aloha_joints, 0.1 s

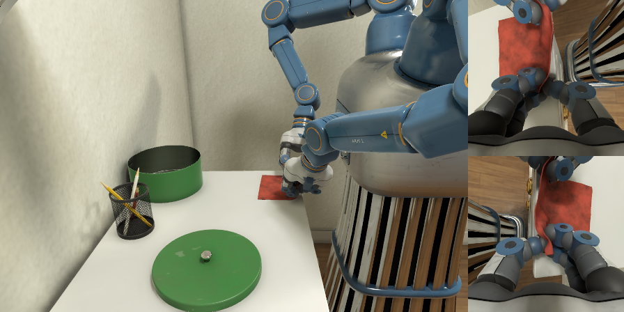R joints 29 82 14 128 -11 -33 -23, 296 7 29, 20 59 -78, 97 -3 23, 0, tips 0 -7 109, 16 8 111, -15 9 112. L joints 80 88 42 128 -126 37 54, 295 116 32, 17 -53 -83, -97 4 -23, 0, tips 0 7 109, 15 -9 113, -16 -9 112. Torso joints 328. Camera 386 840 424, 9 -92 -39, -100 -8 -4
[1.393, 1.535, 0.737, 2.242, -2.197, 0.647, 0.934, 0.00, 0.000, 0.007, 0.109, 0.015, -0.009, 0.113, -0.016, -0.009, 0.112, 0.510, 1.431, 0.252, 2.227, -0.186, -0.571, -0.404, 0.00, 0.000, -0.007, 0.109, 0.016, 0.008, 0.111, -0.015, 0.009, 0.112, 0.328]

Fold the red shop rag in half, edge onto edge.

[1.199, 1.436, 0.767, 2.140, -1.762, 0.662, 0.805, 0.00, 0.000, 0.003, 0.106, 0.015, -0.006, 0.111, -0.015, -0.005, 0.110, 0.460, 1.352, 0.280, 2.170, -0.042, -0.342, -0.310, 0.00, 0.000, -0.001, 0.104, 0.015, 0.003, 0.108, -0.015, 0.005, 0.110, 0.329]
